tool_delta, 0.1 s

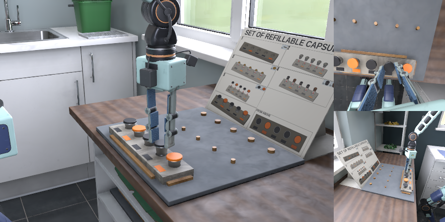R -13 346 795, 0 100 0, 76 0 -65, 34. Camera 424, 0 34 94, 100 0 0

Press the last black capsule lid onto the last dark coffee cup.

R500500506500500500491
